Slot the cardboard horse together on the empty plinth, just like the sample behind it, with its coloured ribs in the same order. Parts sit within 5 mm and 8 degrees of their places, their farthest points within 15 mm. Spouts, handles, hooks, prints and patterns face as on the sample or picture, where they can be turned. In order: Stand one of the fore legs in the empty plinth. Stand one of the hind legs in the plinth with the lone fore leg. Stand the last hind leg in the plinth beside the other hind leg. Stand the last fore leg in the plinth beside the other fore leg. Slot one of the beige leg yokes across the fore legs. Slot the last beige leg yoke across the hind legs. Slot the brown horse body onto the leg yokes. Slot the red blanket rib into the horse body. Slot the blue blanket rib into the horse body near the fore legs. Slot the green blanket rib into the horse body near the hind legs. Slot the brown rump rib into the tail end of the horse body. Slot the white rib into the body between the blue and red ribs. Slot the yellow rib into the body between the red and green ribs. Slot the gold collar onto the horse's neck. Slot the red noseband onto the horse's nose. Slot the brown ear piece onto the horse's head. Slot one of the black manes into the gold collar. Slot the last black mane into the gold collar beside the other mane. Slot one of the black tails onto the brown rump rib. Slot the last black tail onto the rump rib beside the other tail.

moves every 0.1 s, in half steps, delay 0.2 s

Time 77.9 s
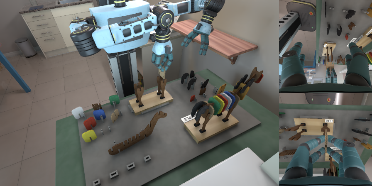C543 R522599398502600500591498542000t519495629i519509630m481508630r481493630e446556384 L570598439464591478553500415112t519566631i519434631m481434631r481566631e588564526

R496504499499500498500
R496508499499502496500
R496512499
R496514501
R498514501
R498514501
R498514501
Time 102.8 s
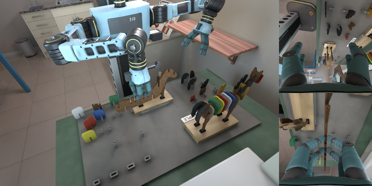C543 R496602358500600497547497412000t518493629i519508630m481507631r481492630e422560378 L570598439464591478553500415112t519566631i519434631m481434631r481566631e588565526

R548436636500504500500
R546448630499504498500e554454516
R542468619500504500500e548454518
R529496587500504500500
R516520554
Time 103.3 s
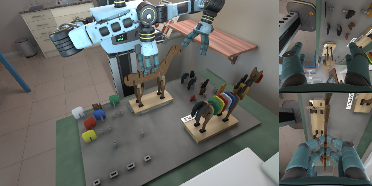C543 R506590384500600496544496410000t518493630i519508630m481507631r481492630e430553379 L570598439464591478553500415112t519566631i519434631m481434631r481566631e588565526

R507524527
hold
hold
hold
hold
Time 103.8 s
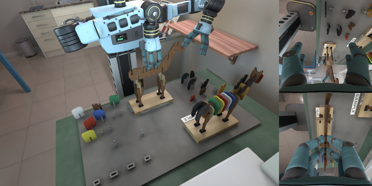C543 R509592393500600496543496410000t518493630i519508630m481507631r481492630e435550381 L570598439464591478553500415112t519566631i519434631m481434631r481566631e588564526

hold
hold
R496504499499500498500
R496508499
R496512499
R496514501
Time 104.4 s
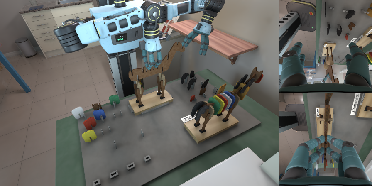C543 R509593393500600496543496410000t518493630i519508630m481507631r481492630e435550381 L570598439464591478553500415112t519566631i519434631m481434631r481566631e588564526

R498514501
R498514501
R498514501
R496514501
R496516501
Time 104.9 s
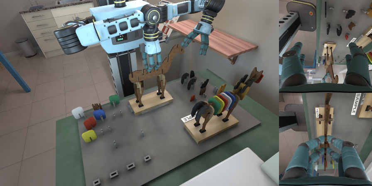C543 R509595393501600496543496410000t518493630i519508630m481507631r481492630e434551381 L570598439464591478553500415112t519566631i519434631m481434631r481566631e588564526

R496516501
R496516501
R496516501
R496516501i500459463m500458461r500541464
R496516501
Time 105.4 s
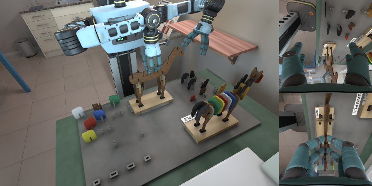C543 R509598393501600496543496410000t518493630i519508630m481507631r481492630e434553380 L570598439464591478553500415112t519566631i519434631m481434631r481566631e588564526

R496516501
R498516501
R498516501
R497516499
R496516499
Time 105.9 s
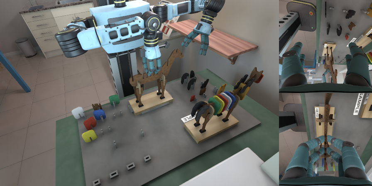C543 R509601393500600496543496410000t518493630i519508630m481507631r481492630e434554380 L570598439464591478553500415112t519566631i519434631m481434631r481566631e588564526

R496516499
R496518501
R498520501t500526483
R498524501
R497526499t500528480i500459464m500459463
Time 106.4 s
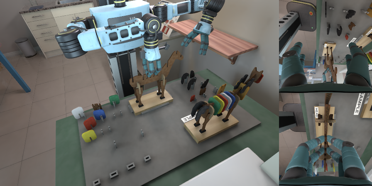C543 R509603393501600495543495410000t518493629i519508630m481507631r481492630e434555380 L570598439464591478553500415112t519566631i519434631m481434631r481566631e588564526

R496528499
R496530499
R496500499
R497498497
hold
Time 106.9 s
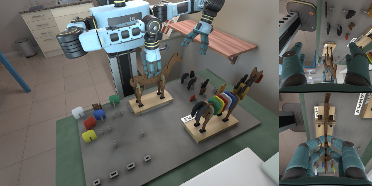C543 R509604393500600494543495410000t518494629i519508630m481507630r481493629e435556380 L570598439464591478553500415112t519566631i519434631m481434631r481566631e588564525

hold
hold
hold
hold
hold
